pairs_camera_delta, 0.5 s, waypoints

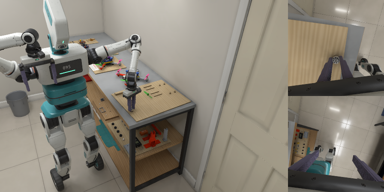R -535 -59 1199, -3 84 54, -80 30 -52, 128. L -92 90 1676, -3 84 54, -67 38 -64, 26. Base. Camera 1020, 3 -84 -54

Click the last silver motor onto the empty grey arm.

R: position x=+0 y=+0 z=+0 | L: position x=+2 y=-29 z=+7 rotation rx=+0.1 ry=-0.5 rz=-0.3 grip=-26 | base forward=+0 left=+0 turn_left=+0.0
